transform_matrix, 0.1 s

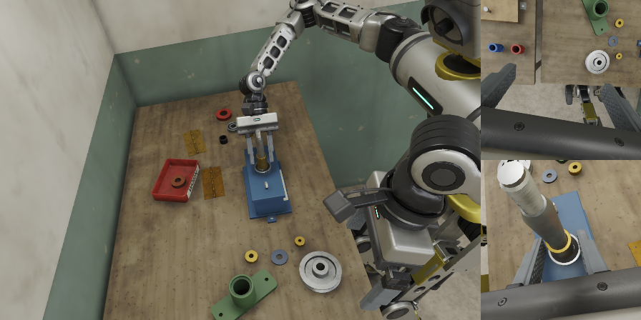R 431 -170 910, 12 70 -70, 98 -18 0, 41. L 387 310 1168, 27 -7 -96, -26 -96 0, 110. Base. Camera 542 541 1648, -5 -70 -71, -97 21 -14
right matrix: 0.126 0.984 0.123 0.431 0.693 -0.176 0.699 -0.170 0.710 -0.003 -0.704 0.910; gripper: 0.041
left matrix: 0.927 -0.264 0.267 0.387 -0.254 -0.964 -0.072 0.310 0.276 -0.001 -0.961 1.168; gripper: 0.110
base: 0.000 0.000 0.000

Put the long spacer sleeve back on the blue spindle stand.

right matrix: 0.126 0.984 0.123 0.431 0.693 -0.176 0.699 -0.170 0.710 -0.003 -0.704 0.909; gripper: 0.044
left matrix: 0.927 -0.264 0.266 0.387 -0.254 -0.964 -0.072 0.310 0.276 -0.001 -0.961 1.168
